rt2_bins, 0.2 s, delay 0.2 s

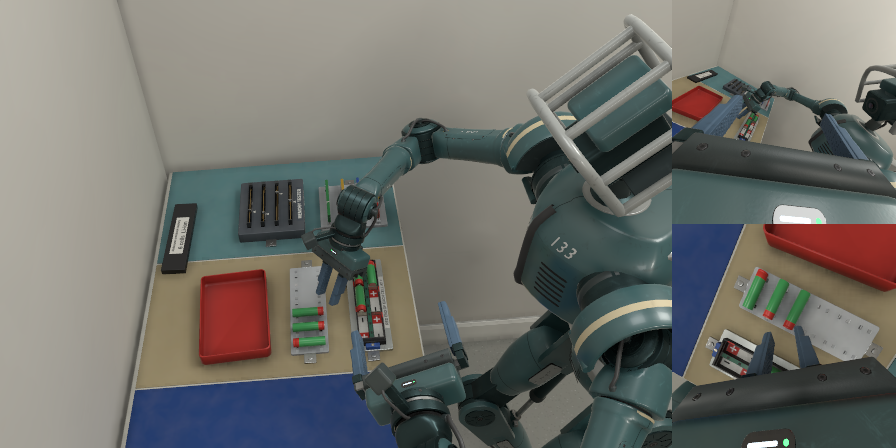R 493 -133 913, 33 26 -91, 63 -78 0, 29. L 397 235 1263, 3 -100 -7, -95 -5 32, 110. Base. Camera 479 796 1996, -1 -72 -69, -100 6 -5

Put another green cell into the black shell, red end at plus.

0 135 129 127 128 126 99 187 128 128 128 128 128 128 0 128 128 128
